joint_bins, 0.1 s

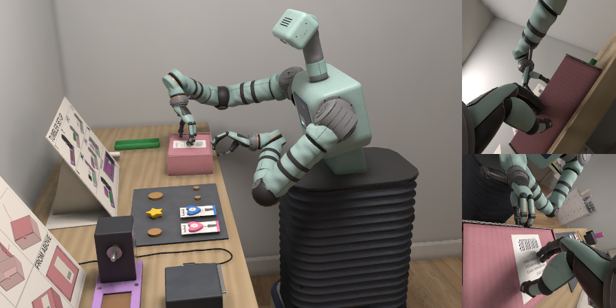R joints 76 45 -34 92 136 -118 -23, 532 -115 87, 19 -5 -98, -47 87 -14, 52, tips 13 8 105, 17 75 105, 3 71 105. L joints 58 5 -79 114 -3 -136 112, 424 -90 43, 82 7 -57, -57 16 -81, 17, tips 13 -24 105, 17 -54 105, 3 -53 104. Torso joints 143. Base. Camera 589 1640 690, -11 -93 -36, -99 13 -3

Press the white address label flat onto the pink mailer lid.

127 129 128 130 128 129 129 170 128 128 128 128 127 128 128 128 128 130 129 130 126 129 131 127 59 128 128 128 128 128 128 128 127 128 128 128 128 128
